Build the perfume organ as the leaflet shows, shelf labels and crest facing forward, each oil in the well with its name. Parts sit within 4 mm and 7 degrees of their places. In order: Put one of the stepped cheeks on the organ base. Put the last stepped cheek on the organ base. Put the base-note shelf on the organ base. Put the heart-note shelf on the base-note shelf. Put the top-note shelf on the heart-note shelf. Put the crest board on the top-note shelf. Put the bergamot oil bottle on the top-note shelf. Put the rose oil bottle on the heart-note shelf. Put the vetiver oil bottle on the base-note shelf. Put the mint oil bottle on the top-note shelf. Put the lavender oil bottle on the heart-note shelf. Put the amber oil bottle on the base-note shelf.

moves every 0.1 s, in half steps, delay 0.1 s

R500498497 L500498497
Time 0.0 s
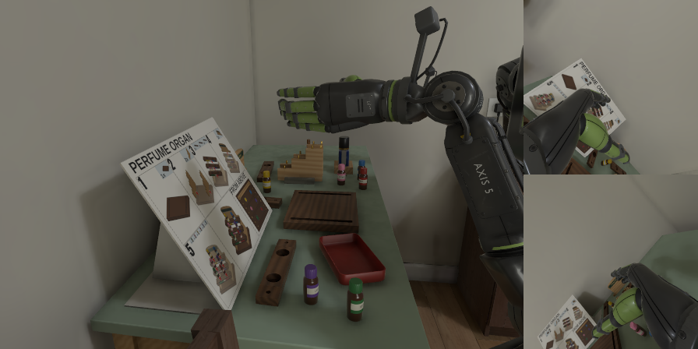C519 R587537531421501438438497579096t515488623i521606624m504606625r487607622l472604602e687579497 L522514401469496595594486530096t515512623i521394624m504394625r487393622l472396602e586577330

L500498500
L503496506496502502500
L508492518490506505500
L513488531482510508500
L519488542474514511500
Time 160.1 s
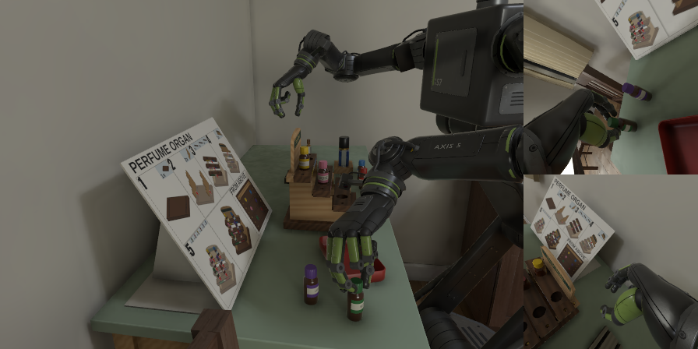C519 R518537502503598480402498478032t515523624i524570626m506570626r490540566l479539560e577512582 L533585364503591458584520550019t515471625i524436625m506437625r490460566l479461560e601525340

Li500505500m500505500
Lt500501500i500505500m500499500
Lt500496499i500501500m500502499
Lt500491497i499502499m500504498r500500498l500500498
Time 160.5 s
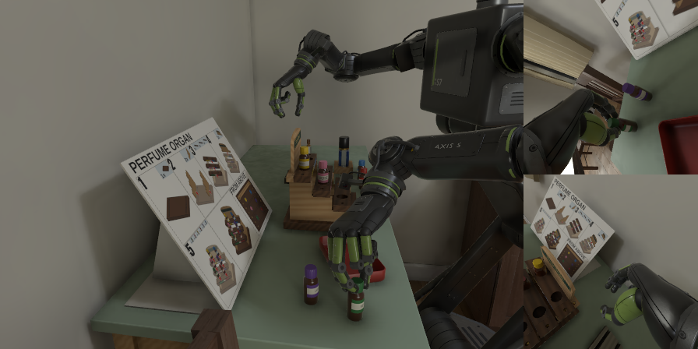C519 R518537502503598480402498478032t515523624i524570626m506570626r490540566l479539560e577512582 L533585364503591458584520550015t515470625i524440626m506439626r490460566l479461560e601525340

L503496500t501489497m500505498r500500497l500500497
L501480501i499503498r500500497l501500497
L501462501i499504499m500505498r500500497l501500497
L501452501t500491498r500500497
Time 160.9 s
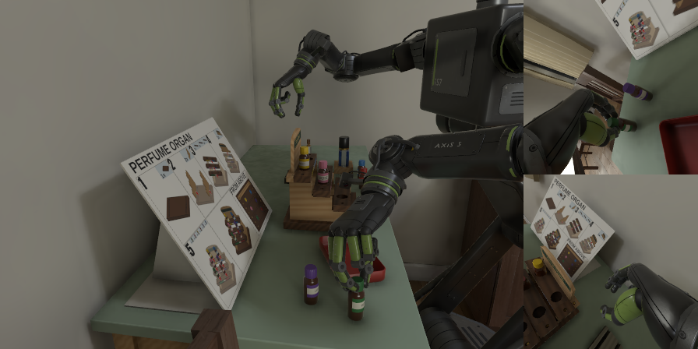C519 R517537502503598480402498478032t515523624i524570626m506570626r490540566l479539560e577512582 L533584364503591458584520550014t516468624i523440625m506439625r490460564l479461557e601524340

L501452501r500500497l500500498
L503470500r500500497l500500498
hold
Lr500499497l500499498
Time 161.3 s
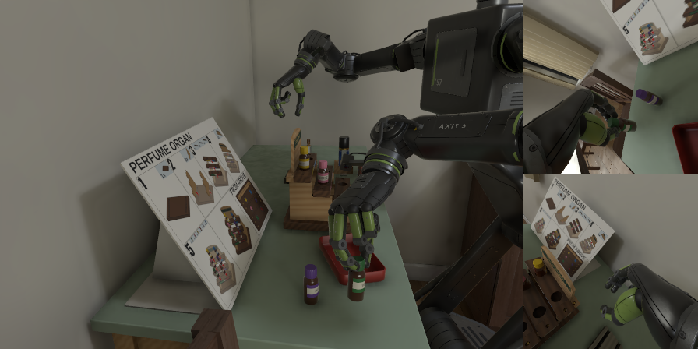C519 R518537502503598480402498478032t515523624i524570626m506570626r490540566l479539560e577512582 L533575364503591458584520550014t516468625i523440626m506439625r490460560l479461554e602521339

hold
hold
L504494517504512496500t500492498r499499499l500499499
L506490532507526493500t500493498r499498499
L509488541510532493500i500503499m500504499r500499500l500499500
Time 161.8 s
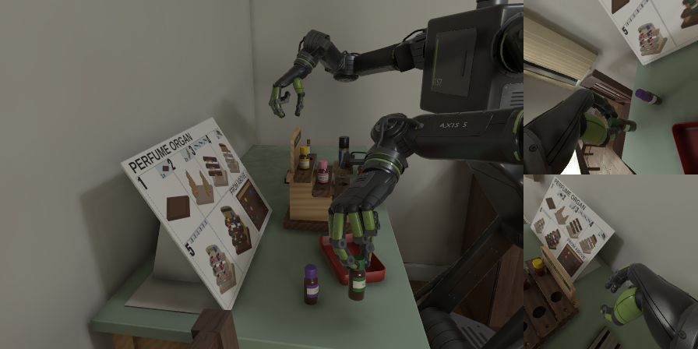C519 R517537502503598480402498478032t515523624i524570626m506570626r490540566l479539560e577512582 L533575365503591459586518547014t516468625i523440626m506439625r490459557l479460552e602521338

L509488544511534491500
L507488542511536491500t499493498r500500501l500500501
L507488545511536491500r500500501
L509488544511536494500
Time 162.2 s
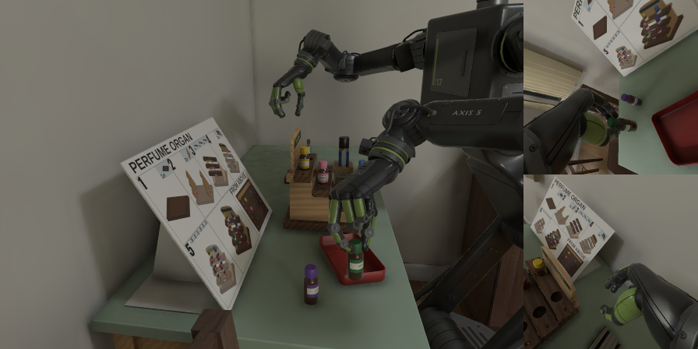C519 R518537502503598480402498478032t515523624i524570626m506570626r490540566l479539560e577512582 L535573375499594465597510524014t516468625i524440626m506439626r490458557l478459552e605518336

L509488544511536494500t500493498
L509488544510536493500t500492498l501500500
L507488542510536495500m500505498
L507488542510538495500r500500499
